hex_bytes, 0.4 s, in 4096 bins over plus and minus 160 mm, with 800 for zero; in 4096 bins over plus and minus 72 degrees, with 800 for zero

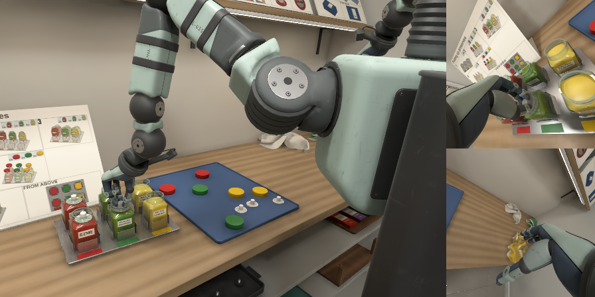R 398 89 908, 0 100 0, -4 0 100, 81, tips 13 -10 103, 18 89 104, 3 90 105, -11 90 102. L -219 388 670, 0 100 -1, 89 0 -45, 7, tips 13 -28 104, 21 -47 106, 5 -48 105, -9 -36 47. Base. Camera 485, 2 33 94, 100 -7 0

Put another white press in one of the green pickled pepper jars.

8008008008008008000008008008008008008008008008008008008008278097587FE7FF80EDCC7FF81E8018047DD8028007E0802800800800800800800
